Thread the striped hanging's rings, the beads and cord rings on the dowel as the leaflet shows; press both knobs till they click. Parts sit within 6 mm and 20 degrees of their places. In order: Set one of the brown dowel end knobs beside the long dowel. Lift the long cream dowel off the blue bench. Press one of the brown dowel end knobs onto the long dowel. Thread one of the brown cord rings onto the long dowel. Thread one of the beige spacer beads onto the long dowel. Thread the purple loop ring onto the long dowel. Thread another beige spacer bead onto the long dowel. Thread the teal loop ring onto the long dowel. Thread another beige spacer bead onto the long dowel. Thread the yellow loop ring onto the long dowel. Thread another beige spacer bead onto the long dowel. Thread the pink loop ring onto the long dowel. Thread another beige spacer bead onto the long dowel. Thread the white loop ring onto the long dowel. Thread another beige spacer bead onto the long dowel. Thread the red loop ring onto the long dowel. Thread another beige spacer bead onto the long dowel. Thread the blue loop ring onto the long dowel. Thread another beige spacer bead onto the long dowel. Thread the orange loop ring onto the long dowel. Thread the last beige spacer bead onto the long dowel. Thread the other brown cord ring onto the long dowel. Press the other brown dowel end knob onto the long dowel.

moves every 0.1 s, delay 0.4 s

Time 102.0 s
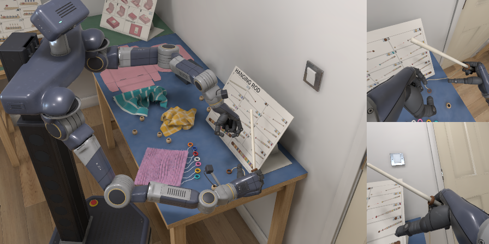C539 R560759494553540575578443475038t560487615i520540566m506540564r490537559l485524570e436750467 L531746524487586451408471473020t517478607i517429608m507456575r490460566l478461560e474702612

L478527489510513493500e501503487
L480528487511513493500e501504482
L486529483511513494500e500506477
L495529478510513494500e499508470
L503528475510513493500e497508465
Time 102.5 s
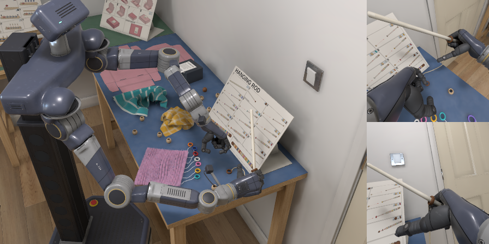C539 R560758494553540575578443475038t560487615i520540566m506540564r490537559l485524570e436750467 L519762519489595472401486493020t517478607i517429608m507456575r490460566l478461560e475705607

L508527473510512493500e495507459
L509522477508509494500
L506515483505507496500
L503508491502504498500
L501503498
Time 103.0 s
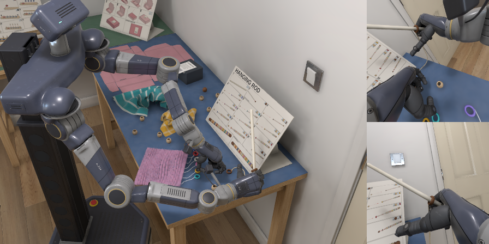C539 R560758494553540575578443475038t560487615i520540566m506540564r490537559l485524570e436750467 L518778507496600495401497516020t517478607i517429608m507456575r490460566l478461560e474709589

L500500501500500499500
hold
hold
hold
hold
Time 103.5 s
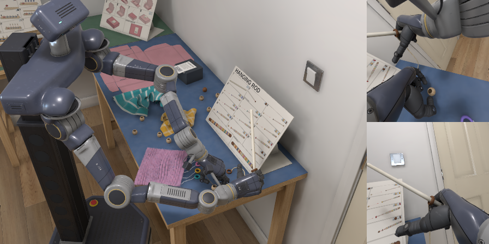C539 R560758494553540575578443475038t560487615i520540566m506540564r490537559l485524570e436750467 L520783502500600500403499523020t517478607i517429608m507456575r490460566l478461560e472711582

hold
L500498501
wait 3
L500507502
L501515502
L501516502
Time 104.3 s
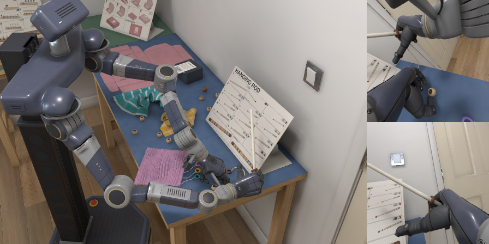C539 R560758494553540575578443475038t560487615i520540566m506540564r490537559l485524570e436750467 L521782502500600500403500522020t517478607i517429608m507456575r490460566l478461560e472710582

L500512502
L500507502
L499504501
hold
L499500501
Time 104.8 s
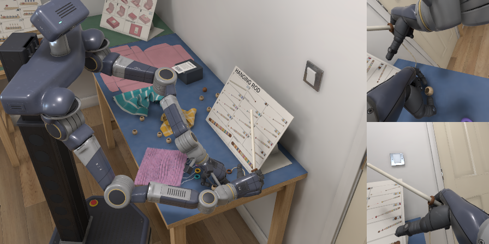C539 R560758494553540575578443475038t560487615i520540566m506540564r490537559l485524570e436750467 L521789503500600500403500523020t517478607i517429608m507456575r490460566l478461560e471714581

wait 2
Lt500495499i500505499
hold
Lt501495500i501505500
Li501505500
Li501505500
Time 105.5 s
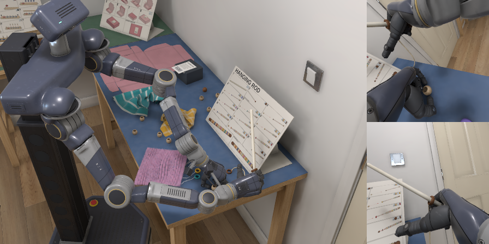C539 R560758494553540575578443475038t560487615i520540566m506540564r490537559l485524570e436750467 L521790503500600500403500522019t517477607i517430608m507456575r490460566l478461560e471715581

Li500503500
Lt500500499i500501499m500500499l501500499
Lt500498498i500502498m500500497r500500497l501500497
hold
Lt500496499i501504499m500500497r500500497
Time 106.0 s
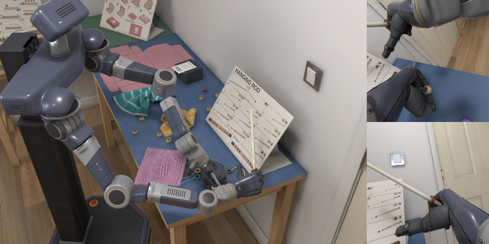C539 R560758494553540575578443475038t560487615i520540566m506540564r490537559l485524570e436750467 L521790503500600500403500522011t518473607i518437608m507456575r490460566l478461560e471715581

Lm500500497r500500497l501500497
Lm500500497
Li500504499m500500497r500500497
L499497501m500500497r500499497l500499498
L499490502499500500500
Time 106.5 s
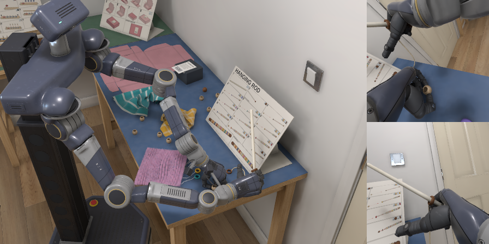C539 R560758494553540575578443475038t560487615i520540566m506540564r490537559l485524570e436750467 L521790503500600500403500522010t518471606i518437608m507456571r490460563l479461556e471715581

L499481503498499500500i501505498m500500497e505489506
L501473509496497501500
L503468516494495502500m500499498r500499499l500499499
L505465524490493504500
L506463530488491505500e506488542
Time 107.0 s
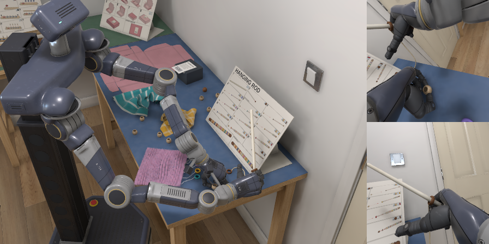C539 R560759494553540575578443475038t560487615i520540566m506540564r490537559l485524570e436750467 L521786503500600499402500522009t518471607i518437608m507456566r490460559l479460553e472712582

L507462533486490506500r499499499
L507462533486490506500
L507462533486490506500
L508462532486490506500e494495539
L511463528486490506500e493495533
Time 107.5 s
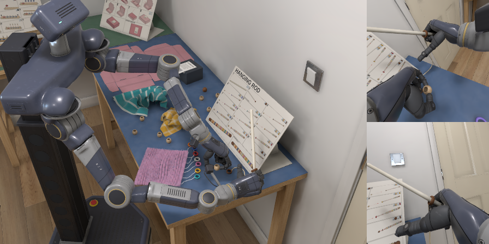C539 R560758494553540575578443475038t560487615i520540566m506540564r490537559l485524570e436750467 L524767515495598479400496508010t518471607i518437608m507455564r490459558l479459552e475706603

L515463523486490506500e494496523
L521463517486490506500e496496514
L526463512486490506500e499495505
L528463509485490506500
L529462508485489505500
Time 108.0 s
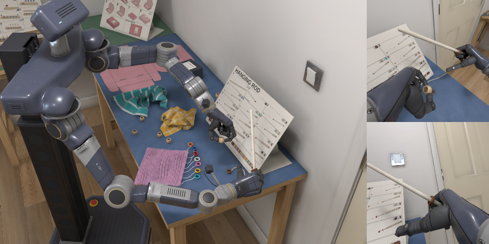C539 R560758494553540575578443475038t560487615i520540566m506540564r490537559l485524570e436750467 L530746530492588453401486491010t518471607i518437608m507455564r490458557l478459552e471704622

L529463508486489505500
L527465507487490505500
L522470506488492504500e504492491
L517476504491493503500e502492493
L510485503494495502500e502496494
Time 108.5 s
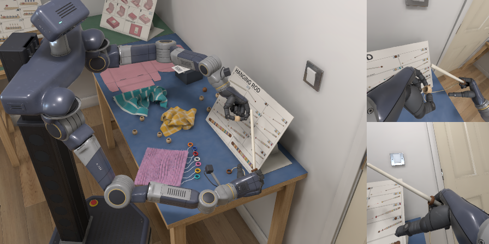C539 R560758494553540575578443475038t560487615i520540566m506540564r490537559l485524570e436750467 L546726534495571429407471478010t518471607i518437608m507455564r490458557l478459552e472701622

L504493501e500498497
hold
L499499501
hold
hold
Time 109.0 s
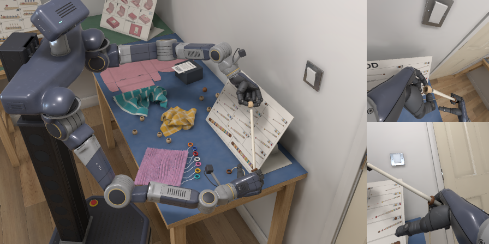C539 R560758494553540575578443475038t560487615i520540566m506540564r490537559l485524570e436750467 L554715536500559420411463473010t518471607i518437608m507455564r490458557l478459552e473698620

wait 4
L498499500
hold
hold
hold
L499500498499502502500
L499501496498504503500
L498503494499503502500
L498504493
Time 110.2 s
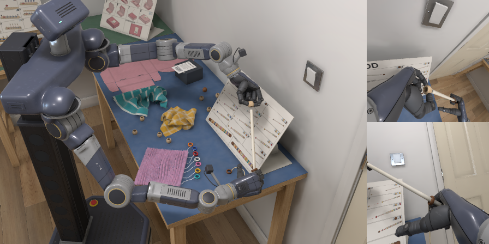C539 R560758494553540575578443475038t560487615i520540566m506540564r490537559l485524570e436750467 L554715536500560420411463473010t518471607i518437608m507455564r490458557l478459552e473698620

L498505492
L499505492
L499505492
L498506492
L498506492
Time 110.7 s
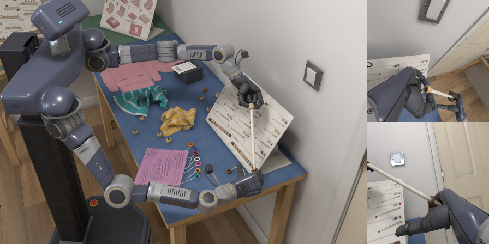C539 R560758494553540575578443475038t560487615i520540566m506540564r490537559l485524571e436750467 L554716533495558419411460477010t518471607i518437608m507455564r490458557l478459552e474699616

L498505492
L499505492
L499505493
L499503496
hold
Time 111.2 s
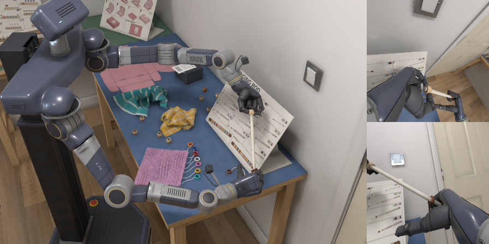C539 R560758494553540575578443475038t560487615i520540566m506540564r490537559l485524571e436750467 L554720528495558419411460477010t518471607i518437608m507455564r490458557l478459552e474700613

Lt499498498
hold
Lt499499499i501504499
Li500501500
Lt500501500i500499500
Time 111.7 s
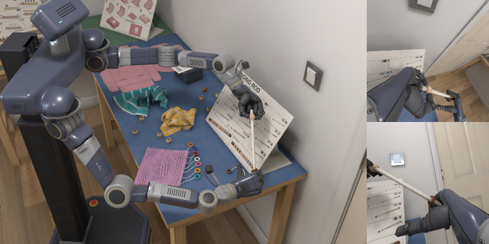C539 R560758494553540575578443475038t560487615i520540566m506540564r490537559l485524571e436750467 L554722526495558419411460476010t518471607i518437608m507455564r490458557l478459552e475701611

Lt500502500i499498499
Lt500504501i500497499
hold
Lt500501500
hold
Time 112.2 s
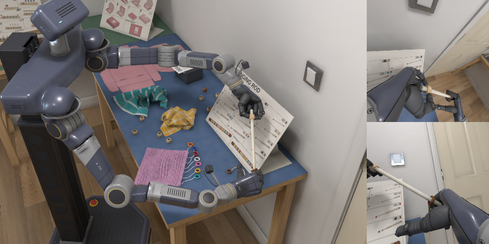C539 R560758494553540575578443475038t560487615i520540566m506540564r490537559l485524571e436750467 L554722526495558419411460476011t518471607i518436608m507455564r490458557l478459552e475701611

hold
hold
hold
hold
hold
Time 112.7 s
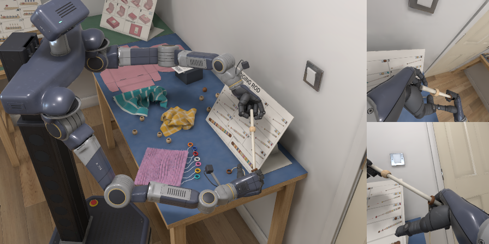C539 R560758494553540575578443475038t560487615i520540566m506540564r490537559l485524571e436750467 L554722526495558419411460477015t518474607i518433608m507455564r490458557l478459552e475701611

hold
Lt500498499i500501500m500501506r500501505l500501504
Lt500494499i500505500m500501510r500502509l500502507
Lt500495500
Li500505500r500500504
Lt500498500i501505500
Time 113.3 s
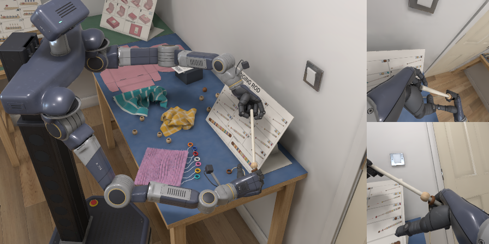C539 R560758494553540575578443475038t560487615i520540566m506540564r490537559l485524571e436750467 L554722526495558419411460477014t518474607i518433608m507456565r490459558l478459553e475701611

Li501505500
Lt500498500i501505500
Lt500497500i500505500
Lt500496500i500505500
Lt500500499i500501499
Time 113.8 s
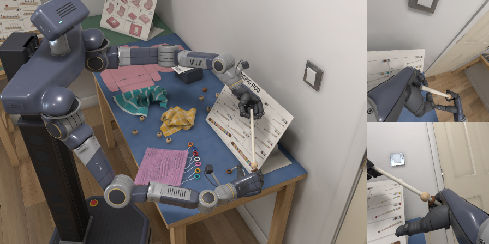C539 R560758494553540575578443475038t560487615i520540566m506540564r490537559l485524571e436750467 L554722526495558419411460477004t518468606i519441608m507456574r490460566l478461559e475701611

Lt500498498i501503498m500500498r500500499l501500499
Lt500495496i501505496m500500497r500500497l501500497
Lm500500497
Lt500494498i501507497m500500497r500500497
Lm500500497r500500497l501499498
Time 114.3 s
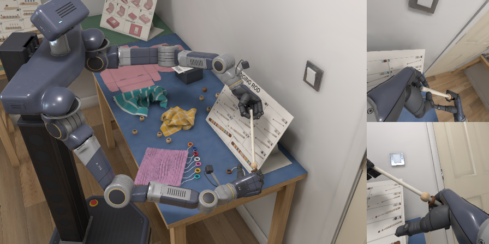C539 R560758494553540575578443475038t560487615i520540566m506540564r490537559l485524571e436750467 L554722526495558419411460477002t518467606i519444608m507456574r490460566l478461559e475701611

Lm500500497l501499498
Lt501494497m500500497r500500497l500499498
Ri500499501m500497504r501501499
Ri500498505m500501509r501502498 Lm500500497r500499497l500500498
Ri501499506m501501509r501503498
Ri501502509m500502510r500504498 Lm500500497r500499498l500499498
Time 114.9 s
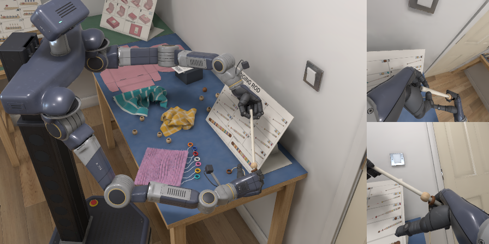C539 R560758494553540575578443475038t560487615i520540566m506540564r490537559l485524571e436750467 L554722526495558419411460476001t517466606i519444608m507456568r490460561l479460555e475701611

Ri501501508m500502509r499504499 Lt500496498i501505497r500499498
Ri500500506m500503509r498504500 Lm500499498
Ri500498504m500504510r497504500 Lr500499499
Ri500498504m500504509r496504500 Lr500499499
Ri500498504m499502507
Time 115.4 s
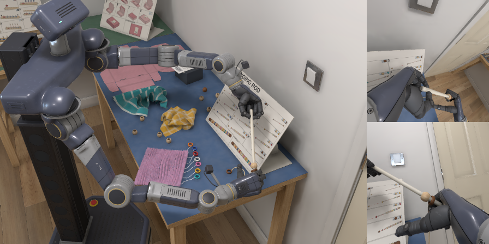C539 R560758494553540575578443475038t560487615i521539574m506540576r491537558l485524570e436750467 L554722526495558419411460476001t518466606i519444608m507456565r490459558l478459552e475701612

hold
hold
hold
Ri499496501m501496502r503501498
Ri500499505m500500505r503501497
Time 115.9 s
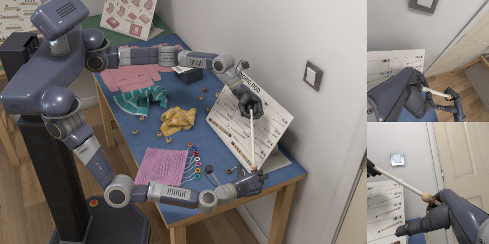C539 R560758494553540575578443475039t560487615i521537582m505545589r488537560l484525571e436750467 L554722526495558419411460476002t518466606i519444608m507455563r490458556l478459552e475701611

Ri500500505m500500505r503502496
Ri500502506m500502506r502503496
Ri500501505m500501505r500504498
Ri500500505m500501505r498504500
Ri500500504m500501505r496505502
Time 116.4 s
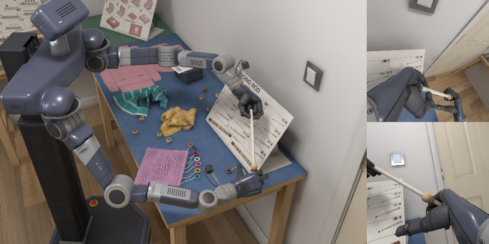C539 R560758494553540575578443475037t560487615i521534585m505543593r491536558l485524570e436750467 L554722526495558419411460476002t518466606i519444608m507455563r490458556l478459552e475701612

hold
hold
Ri500500505m500501505r500501500
Rr500500499
Ri500501505m500501505r500501498
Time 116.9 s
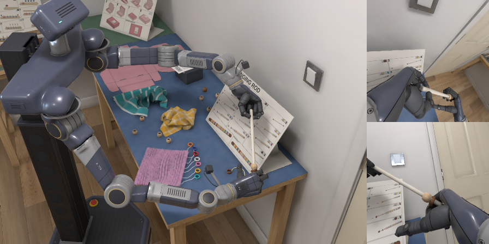C539 R560758494553540575578443475038t560487615i521536593m505545602r491537558l485525571e436750467 L554722526495558419411460476002t518466606i519444608m507455563r490458556l478459552e475701611

Ri500501505m500501505r499502498
Ri499498502m500502505r499504498
Ri500502505m500502505r498504499
Ri500503505m499503505r498504500
Ri500505507m499503505r498505501
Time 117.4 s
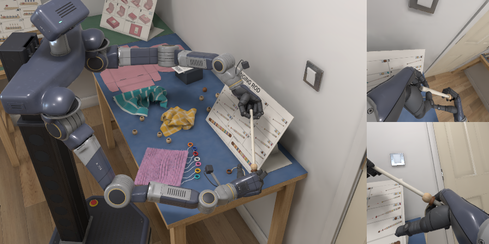C539 R560758494553540575578443475039t560487615i520536599m505546608r491536558l485524571e436750467 L554722526495558419411460476002t518466606i519444608m507455563r490458556l478459552e475701612

Rm499503504r499505501
Ri500502504m500503504
Ri500501504m500503504r500505500
hold
Ri500502504m500503504r501500498
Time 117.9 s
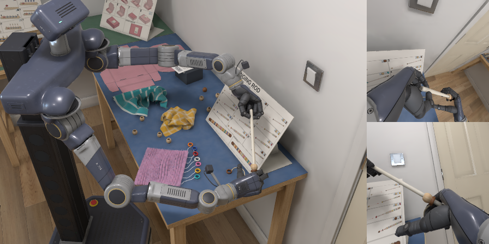C539 R560758494553540575578443475043t560487615i520540608m504550617r490537559l485525571e436750467 L554722526495558419411460476002t518466606i519444608m507455563r490458556l478459552e475701611

Ri500503504m500503504r500500496
Ri500504504r500500495
Ri500504504r499502495
Ri500504504r498503497
Ri500504503r497504500
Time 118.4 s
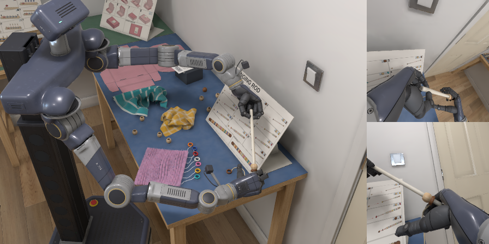C539 R560758494553540575578443475047t560487615i520542614m504555623r491537559l485525571e436750467 L554722526495558419411460476002t518466606i519444608m507455563r490458556l478459552e475701612

hold
Ri501504503r500501502
Rr501502503
Ri500503503r502503503
Ri500503502r501505503
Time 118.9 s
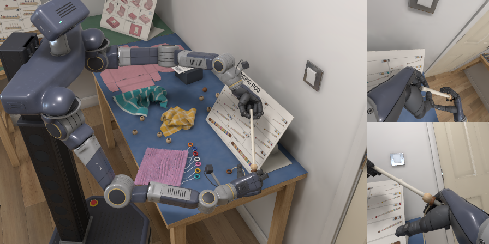C539 R560758494553540575578443475051t560487615i520549620m504556625r489537557l485524570e436750467 L554722526495558419411460476002t518466606i519444608m507455563r490458556l478459552e475701611

Ri500504502r500505501
Rr498504499
hold
hold
hold
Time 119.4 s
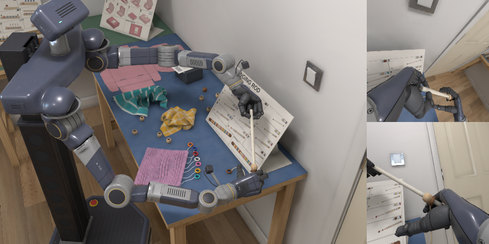C539 R560758494553540575578443475053t560487615i521554624m504556625r492538561l486525571e436750467 L554722526495558419411460476002t518466606i519444608m507455563r490458556l478459552e475701612

hold
hold
hold
hold
hold
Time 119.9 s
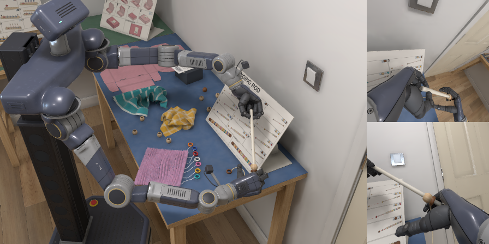C539 R560758494553540575578443475054t560487615i521556625m504556625r490538561l485525571e436750467 L554722526495558419411460476002t518466606i519444608m507455563r490458556l478459552e475701611

hold
hold
hold
hold
hold
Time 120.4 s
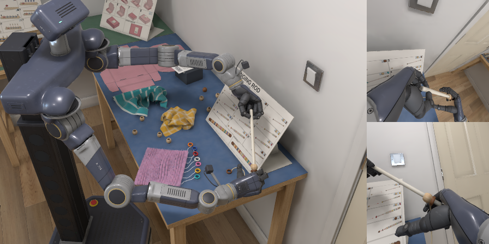C539 R560758494553540575578443475054t560487615i521556625m504556625r490538561l485525571e436750467 L554722526495558419411460476002t518466606i519444608m507455563r490458556l478459552e475701611

hold
Ri500506501r499499495
Rr499500494
Rr499500493
Rr499502493
